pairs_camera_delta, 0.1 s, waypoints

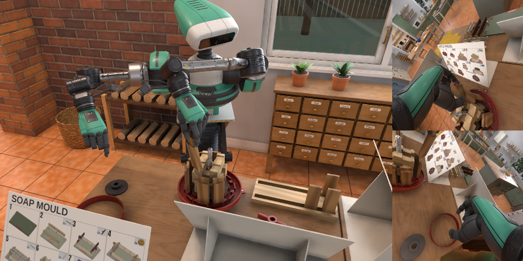R -311 61 974, 2 86 50, 53 42 -74, 28, tips 15 17 124, 15 77 125, 6 43 74, -10 40 66, -21 39 60. L -14 27 891, 5 84 55, -60 -41 69, 21, tips 15 -22 124, 16 -72 125, 6 -45 62, -10 -43 56, -22 -42 51. Base. Camera 1598, -2 -86 -51

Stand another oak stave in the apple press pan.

R: position x=+1 y=-1 z=+0 grip=+1 thumb thumb_x=+0 thumb_y=+0 thumb_z=+0 index index_x=+0 index_y=+0 index_z=+0 middle middle_x=+0 middle_y=+0 middle_z=+0 ring ring_x=+0 ring_y=+0 ring_z=+0 little little_x=+1 little_y=+0 little_z=+0 | L: position x=-37 y=+68 z=+54 rotation rx=-0.5 ry=-0.1 rz=+0.3 grip=-16 thumb thumb_x=+1 thumb_y=-17 thumb_z=-4 index index_x=+2 index_y=+16 index_z=-4 middle middle_x=+0 middle_y=+1 middle_z=+1 ring ring_x=+0 ring_y=+0 ring_z=+0 little little_x=+0 little_y=+0 little_z=+0 | base forward=+0 left=+0 turn_left=+0.0
